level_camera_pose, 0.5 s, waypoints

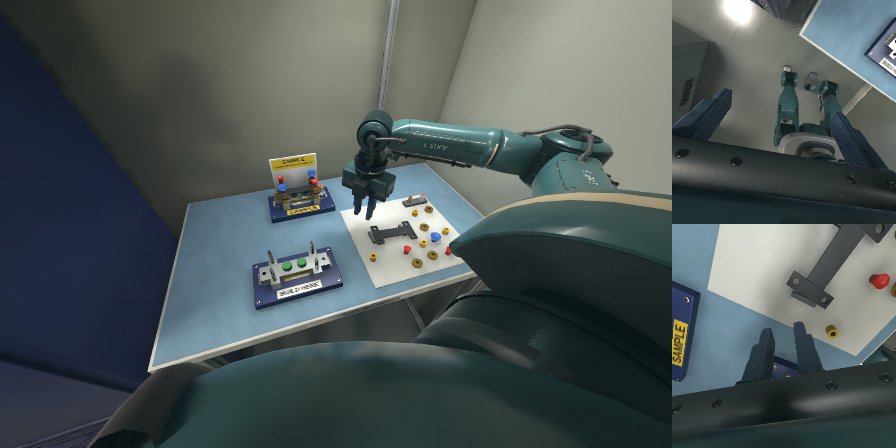R 70 388 424, -2 100 0, 83 2 -56, 23. L -332 142 20, 0 100 0, 82 0 57, 110. Base. Head -34 46. Camera 479, 0 71 70, 100 0 0
R518597356498600500583502444023 L417536255500600500582500557110 B500500500 E500500

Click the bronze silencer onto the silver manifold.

R546602379499600500600501501023 E501500
